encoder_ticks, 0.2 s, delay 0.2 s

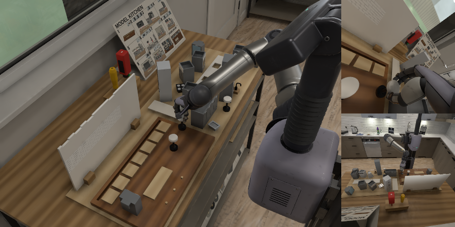R joints 123 64 40 127 -132 -71 104, 461 -240 124, 2 -2 -100, 85 -53 3, 26, tips 12 19 104, 20 57 105, 5 58 105, -8 36 47. Torso joints 827. Base. Camera 48 546 993, 36 -62 -69, -88 -47 -4
3442,2777,2506,3491,545,1240,3233,26,12,19,104,20,57,105,5,58,105,-8,36,47,827,0,0,2048

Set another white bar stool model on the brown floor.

3421,2786,2486,3503,505,1258,3245,11,13,33,101,19,50,103,5,51,103,-8,36,47,827,0,0,2048
